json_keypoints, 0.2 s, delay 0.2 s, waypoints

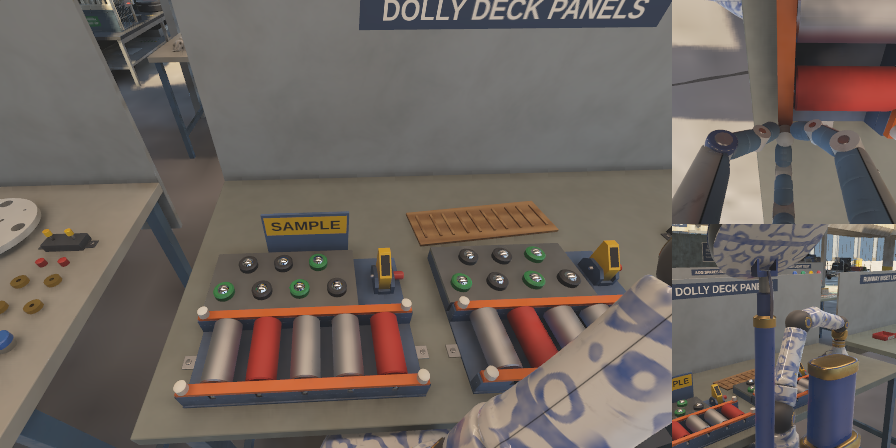R 203 -477 925, 0 1 -100, 87 -50 -1, 14, tips 0 -14 146, 13 8 147, -14 7 147. Base. Camera 22 147 1418, 73 -3 -69, -5 -100 0
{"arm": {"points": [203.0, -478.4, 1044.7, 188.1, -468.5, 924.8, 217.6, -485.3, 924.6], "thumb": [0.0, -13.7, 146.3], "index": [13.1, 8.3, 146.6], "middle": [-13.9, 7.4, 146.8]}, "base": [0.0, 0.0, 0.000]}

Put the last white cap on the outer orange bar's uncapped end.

{"arm": {"points": [204.2, -477.4, 1042.7, 184.4, -466.6, 923.0, 221.3, -487.2, 922.5], "thumb": [0.0, -18.9, 145.8], "index": [17.6, 11.0, 146.0], "middle": [-18.5, 10.0, 146.2]}, "base": [-0.2, 0.2, 0.000]}
